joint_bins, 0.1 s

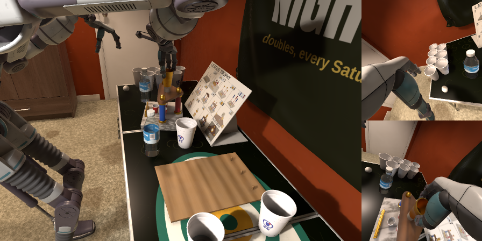R joints 122 19 -113 115 53 -46 64, 581 181 257, 1 1 -100, 63 78 1, 47, tips 22 26 153, 34 93 155, 9 93 154. L joints -15 31 62 143 48 -90 22, 314 581 284, 2 2 -100, -87 -50 -3, 119, tips 21 14 152, 30 -130 154, 6 -130 154. Torso joints 476. Base. Camera 333 -846 624, 26 81 -52, 96 -28 5

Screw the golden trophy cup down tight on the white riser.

125 121 132 130 123 97 164 69 128 128 128 128 128 128 128 128 128 128 128 128 128 128 128 128 255 128 128 128 128 128 128 128 128 128 128 128 128 128
